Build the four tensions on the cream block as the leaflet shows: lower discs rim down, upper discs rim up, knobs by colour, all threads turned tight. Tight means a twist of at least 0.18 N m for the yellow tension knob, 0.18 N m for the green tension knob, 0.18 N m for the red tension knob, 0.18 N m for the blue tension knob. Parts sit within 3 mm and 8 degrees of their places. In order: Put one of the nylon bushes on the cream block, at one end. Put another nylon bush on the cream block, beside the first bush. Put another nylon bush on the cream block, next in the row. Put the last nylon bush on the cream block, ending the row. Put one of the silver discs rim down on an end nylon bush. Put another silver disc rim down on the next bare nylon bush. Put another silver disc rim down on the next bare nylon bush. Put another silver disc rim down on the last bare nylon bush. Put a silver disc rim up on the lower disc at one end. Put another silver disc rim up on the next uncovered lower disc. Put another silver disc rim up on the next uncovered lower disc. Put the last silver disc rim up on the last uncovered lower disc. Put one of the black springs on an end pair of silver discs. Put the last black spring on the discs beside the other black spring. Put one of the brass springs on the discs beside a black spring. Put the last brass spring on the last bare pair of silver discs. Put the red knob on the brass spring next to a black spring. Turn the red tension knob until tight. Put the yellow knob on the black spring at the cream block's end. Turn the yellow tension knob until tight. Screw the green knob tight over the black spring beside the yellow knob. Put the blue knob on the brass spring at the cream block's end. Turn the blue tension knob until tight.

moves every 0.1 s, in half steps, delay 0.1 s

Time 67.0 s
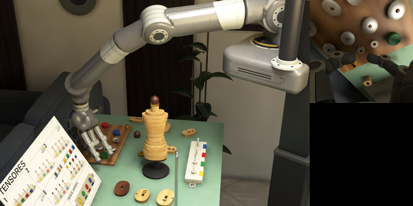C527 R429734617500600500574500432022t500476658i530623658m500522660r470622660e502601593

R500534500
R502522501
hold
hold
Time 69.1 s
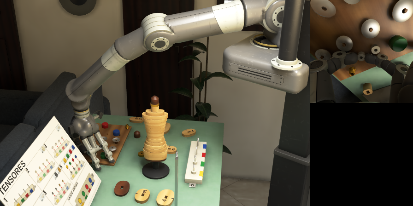C527 R430739617500600500574500432012t500481658i530617663m500517660r470608670e502607594

R502462501i500492505r500496502e494456498
R516454508500496500500e496440492
R534456517500490500500
R560466528500484500500t500503499i500496502r500497501
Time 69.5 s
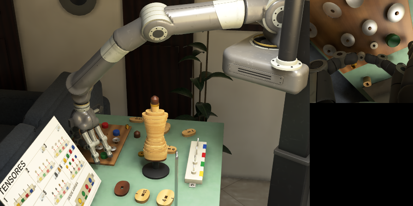C527 R431731618499600500575501433012t500481658i530607670m500517660r470603673e502597593

R579476539500480500500i500496502
R593486544501480498500
R596492541499480497500i500496502m500496499
R600494536499482497500
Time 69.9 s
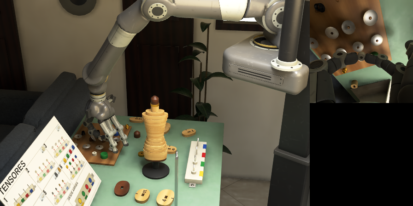C527 R447725626499600500583501444012t500481658i530603672m500517660r470599674e502580595

R601494532501484498500
R602494524501486498500
R602496518501488498500
R603494509
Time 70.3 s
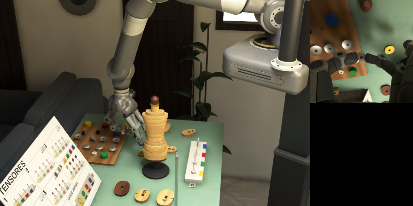C527 R469724633499600500590501455012t500481658i530600674m500517660r470599674e505567603

R606492502498498499500e521454571
R606492496498502499500e525458583
R604492489501506498500e530468587
R603494480501510498500e534478593
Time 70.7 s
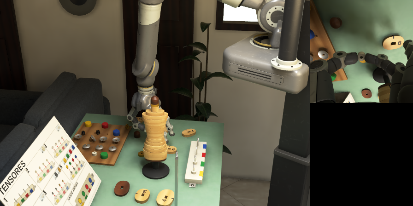C527 R493723633499600500591501458012t500481658i530600674m500517660r470599674e510557619

R600494470498514499500e539488599
R600494464498522499500
R594498457498528499500
R588500451498530499500
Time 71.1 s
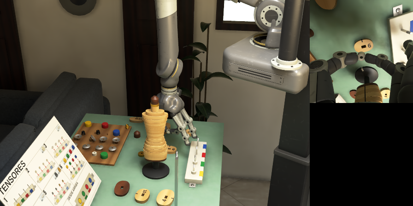C527 R515721627499600501585501447012t500481658i530600674m500517660r470599674e519554642

R583504447498534499500m500495498
R572508447500534500500
R559512453500530500500e504556536
R542518466498522499500e500552523
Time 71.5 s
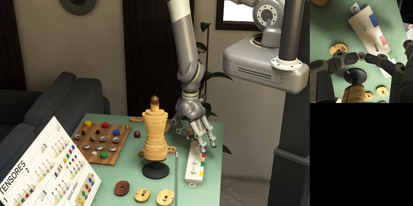C527 R533722616499600501569501428012t500481658i530600674m500517660r470600674e525564658

R525520479498514499500e500544517
R512512491e501526509
R504504499
hold
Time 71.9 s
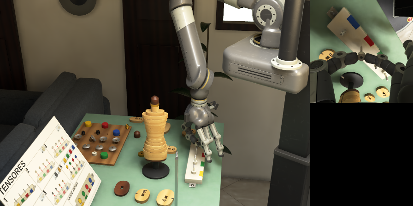C527 R539725611499600500560500420012t500481658i530600674m500517660r470600674e524573662

hold
R500500500
R498502499501500498500
R494502498
R496506499
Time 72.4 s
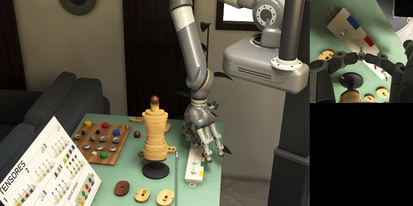C527 R539726611500600500560500420012t500481658i530600674m500517660r470600674e524573661

R501508498
R500510500
R500510500
R500510500
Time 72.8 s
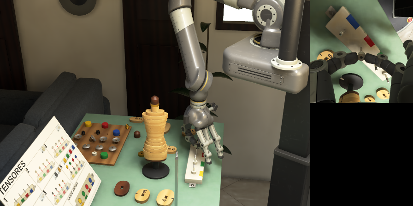C527 R539727610500600500560500420012t500481658i530600674m500517660r470600674e523575661

R500510500
R500510500
R500510500
R500510500
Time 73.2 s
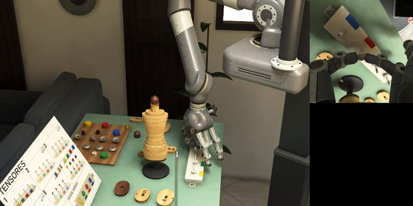C527 R539730610500600500560500420012t500481658i530600674m500517660r470600674e523577661

R500510500
R500510500
R500510500
R500510500
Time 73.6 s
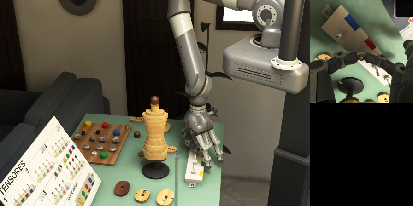C527 R539732610500600500560500420012t500481658i530600674m500517660r470600674e523580661

R500510500
R500510500
R500510500
R500510500
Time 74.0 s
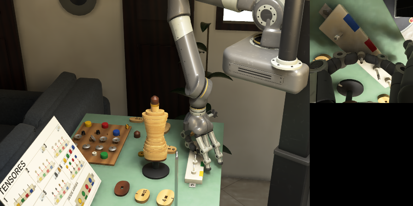C527 R539734610500600500560500420012t500481658i530600674m500517660r470600674e522582662

R500510500
hold
hold
hold
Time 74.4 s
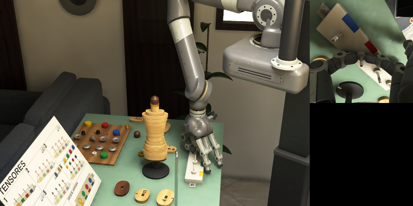C527 R539736610500600500560500420012t500481658i530600674m500517660r470600674e522584662

Rt500501500m500497499
Rt500501500m500499500
Rt500498500m500502500
Rt500497500m500503500
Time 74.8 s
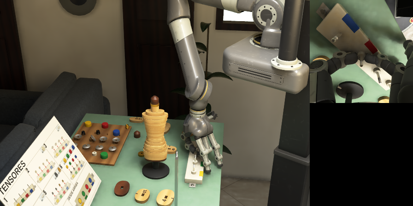C527 R539736610500600500560500420013t500481658i530600674m500517660r470600674e522584662

Rt500496500m500504500
Rm500503500
Ri500509495r500509495
Ri500516490r500517490
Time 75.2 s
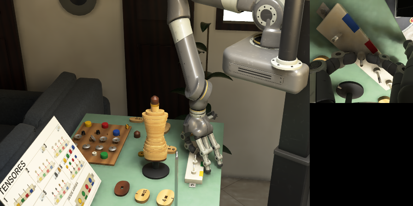C527 R539736610500600500560500420020t500477658i530600674m500521661r470600674e522584662

Ri500518488r500519488
Ri500515489r500516489
Ri500510492r500510492
Ri500507495r500506495
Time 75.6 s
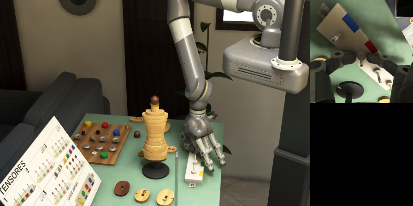C527 R539736610500600500560500420021t500477658i530617663m500521661r470618662e522584662

R500492500i500504497
R500476500i500502498r500504496
R499458502r500504496
R498446506
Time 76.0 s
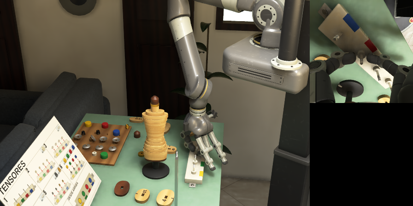C527 R539734610500600500560500420021t500476658i530624657m500521661r470622660e523581662

R487450523500504500500
R474462550500506500500r500504496
R459478572500510500500
R451492584500514500500
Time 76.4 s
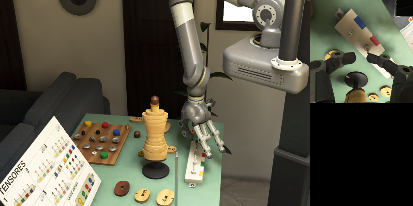C527 R536723616500600500559500419021t500476658i530624657m500521661r470622659e527567662

R442502583501520498500r500503497
R435506581501524498500
R432508571500528500500
R434508555500530500500r500503497
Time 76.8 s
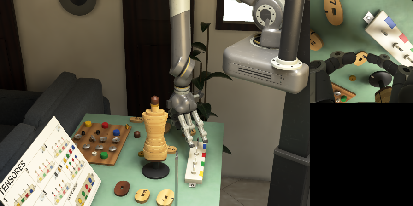C527 R523723634501600500546500411021t500476658i530624657m500521661r470622660e530559661

R440506538500530500500e458492438
R452502521502524501500e462494440
R462502512502520501500r500503497e473500458
R466502511502518501500
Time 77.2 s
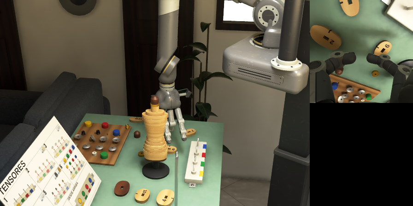C527 R510724643500600500526500403021t500476658i530624657m500521661r470621661e522557650

R462502510500522500500
R451502506500530500500r500503497
R444502501500534500500
R441502494500536500500r500503497
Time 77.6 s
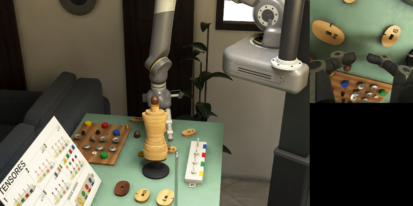C527 R501725645500600500508500400021t500476658i530624657m500521661r470619662e523560654

R439500491500536500500r500503497
R443500488500536500500r500506494
R443500486500534500500
R441500481499534502500
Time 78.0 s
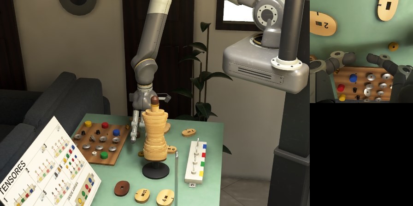C527 R488725643501600500480500402021t500476658i530624657m500521661r470617663e523564656

R442500477499536502500
R443500475502536501500
R444500473502534501500
R442502471500534500500
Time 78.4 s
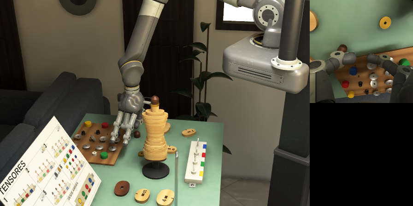C527 R475725638501600500453501411021t500476658i530624657m500521661r470619662e519568651

R441502470499536502500
R441502468499536502500
R440502466500534500500
R440504461500534500500
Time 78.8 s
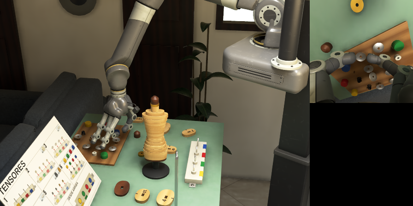C527 R462726632500600500431500428021t500476658i530624657m500521661r470619662e514573645

R440508461501534503500
R440508461501534503500
R443510463500534500500
R447512464500532500500
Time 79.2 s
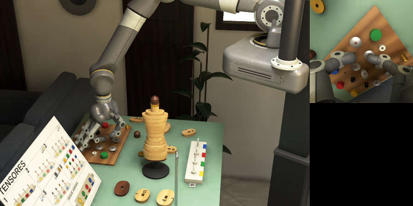C527 R449727623500600500414501449021t500476658i530624657m500521661r470619662e508580636

R455516471499526502500
R469518480501516503500
R485516488501508503500
R495508496499504502500
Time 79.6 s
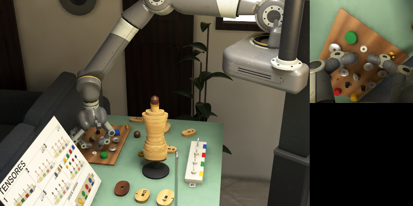C527 R439730617501600500406501467021t500476658i530624657m500521661r470619662e505589628

hold
hold
hold
R498514499
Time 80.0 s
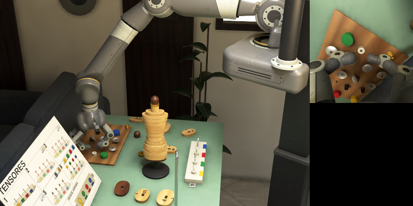C527 R438732616500600500405500469021t500476658i530624657m500521661r470619662e505590628

R498530499
R501538498
R501534498
R500520500
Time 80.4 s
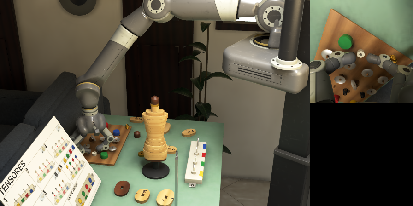C527 R438737616500600500405500469021t500476658i530624657m500521661r470619662e504596627

R499506502
Rr500506494
hold
Rt500504500m500496500
Rt500505500m500495500r500505495
